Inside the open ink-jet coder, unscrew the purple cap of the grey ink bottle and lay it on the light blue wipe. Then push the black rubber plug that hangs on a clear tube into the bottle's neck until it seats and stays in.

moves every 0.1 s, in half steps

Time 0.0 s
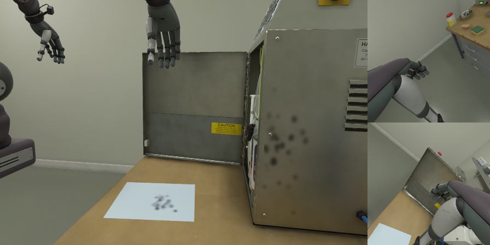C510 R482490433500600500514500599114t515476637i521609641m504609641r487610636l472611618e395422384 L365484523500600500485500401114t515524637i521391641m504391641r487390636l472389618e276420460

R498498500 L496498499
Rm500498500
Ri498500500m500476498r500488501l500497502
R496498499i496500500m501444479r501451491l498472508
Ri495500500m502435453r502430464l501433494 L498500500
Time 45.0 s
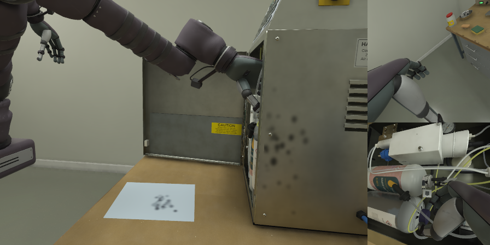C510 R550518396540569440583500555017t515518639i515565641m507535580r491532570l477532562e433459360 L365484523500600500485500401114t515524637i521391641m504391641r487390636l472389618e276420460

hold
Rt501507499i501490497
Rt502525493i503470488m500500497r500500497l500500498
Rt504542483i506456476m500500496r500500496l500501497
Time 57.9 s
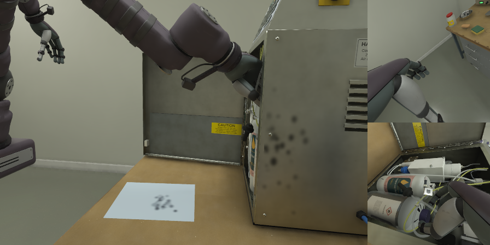C510 R551518395567570475536499593014t516521640i515563641m507537566r491537557l477536552e422440371 L365484523500600500485500401114t515524637i521391641m504391641r487390636l472389618e276420460

hold
hold
R498498500498498500500t501519495i502482493m500500501r500499501l500500501
R499496498498496500500t500508498i501491497m500499505r500498505l500498505
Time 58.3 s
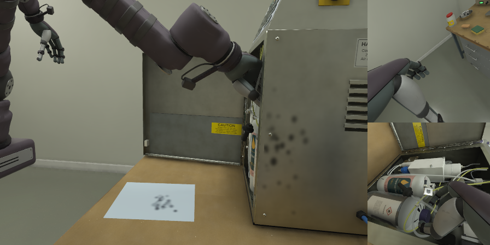C510 R551518395567570475536500593014t516521640i515563641m507537567r491536558l477535552e422439372 L365484523500600500485500401114t515524637i521391641m504391641r487390636l472389618e276420460

Rt499497500i500503500m500499507r500499508l500497508
R499498498499496498500t499493500i500506500m500497510r500497510l500499507
R499498498t499492500i500507500m500499509r500497508l500498507
R500500500500500498500t499493500i500506500
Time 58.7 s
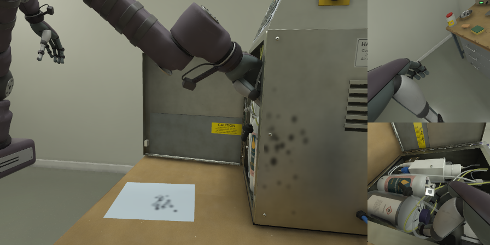C510 R551518395568570476534500594021t515517640i515570641m507535579r491532570l477532562e423438373 L365484523500600500485500401114t515524637i521391641m504391641r487390636l472389618e276420460

R501504504500508500500t499493500e497544437
R497500503500514500500e492582393
R496494499498518500500
R495490497498518500500t500496500
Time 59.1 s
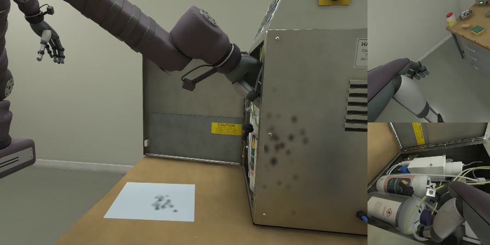C510 R551519396565570471541500591025t514514640i515571641m507535580r491532570l477532563e422448361 L365484523500600500485500401114t515524637i521391641m504391641r487390636l472389618e276420460

R499490498499520498500
R500492502499526498500i501500500
R501494504500536498500
R500494506500544498500
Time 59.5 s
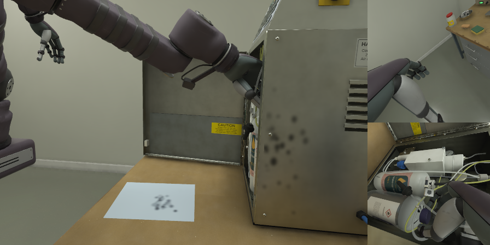C510 R551519395559570460556500583023t514515640i516570641m507535580r491532570l477532563e423459353 L365484523500600500485500401114t515524637i521391641m504391641r487390636l472389618e276420460

R500494508500548498500t501495500i499500500
R502494509500548498500
R502494509500548498500t501499500i499499500
R502494509500550500500t500503500i499495500
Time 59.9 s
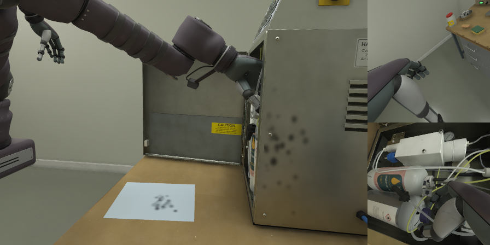C510 R551519396548570447574500567022t515515639i515569641m507535580r491532570l477532563e430462355 L365484523500600500485500401114t515524637i521391641m504391641r487390636l472389618e276420460

R502494509500550500500t500504500i500495500
R502494507500540500500t500504500i500501500
Rt500504500i500502500
Rt500501500i500497499
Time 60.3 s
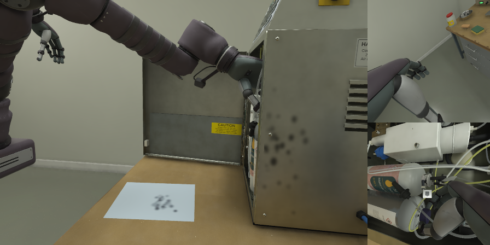C510 R550518396534570437588500548016t515520640i515567641m507535580r491532570l477532563e436461361 L365484523500600500485500401114t515524637i521391641m504391641r487390636l472389618e276420460

R500496502498502500500t501507498i501489497m500500498r500501498l500500498
R498496500498490500500t501514497i502481495m500500496r500500496l500500497
R496496499500474500500t501519496i502479493m500500496r500500496
R495496497500462500500t501519496m500500496r500500496l500501497
